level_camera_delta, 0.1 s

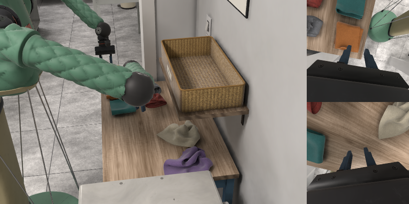R -97 982 1570, 14 99 -4, 71 -13 -70, 36. L -295 935 1941, 5 93 -37, -99 0 -14, 40. Base. Camera 1871, -2 52 86, 100 3 0

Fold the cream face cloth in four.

R520507475500493499500 L500500500 B500500500
